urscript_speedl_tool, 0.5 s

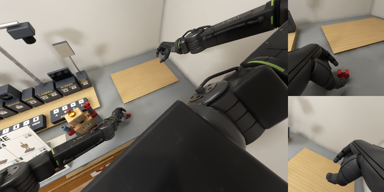R 80 395 485, -38 92 0, -41 -17 89, 17, tips 12 19 104, 12 60 105, 6 37 62, -8 33 55, -18 33 50. L -110 654 287, 54 80 27, 45 0 -89, 19, tips 13 -17 104, 13 -62 105, 5 -37 63, -8 -33 55, -18 -33 50. Base. Head -43 57. Camera 1530, 0 84 54, 100 0 0

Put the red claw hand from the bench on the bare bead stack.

speedl(in_tool([0.000, 0.000, 0.000, 0.00, 0.00, 0.00]), a=5) # right
rq_move(202) # right
set_thumb([0.000, 0.000, 0.000]) # right
set_index([0.000, 0.000, 0.000]) # right
set_middle([0.000, 0.000, 0.000]) # right
set_ring([0.000, 0.000, 0.000]) # right
set_little([0.000, 0.000, 0.000]) # right
speedl(in_tool([-0.024, 0.001, 0.041, 0.00, 0.00, 0.00]), a=5) # left
rq_move(193) # left
set_thumb([0.000, 0.000, 0.000]) # left
set_index([0.000, 0.000, 0.000]) # left
set_middle([0.000, 0.000, 0.000]) # left
set_ring([0.000, 0.000, 0.000]) # left
set_little([0.000, 0.000, 0.000]) # left
set_base([0.000, 0.000, 0.000])
set_head([0.00, 0.00])
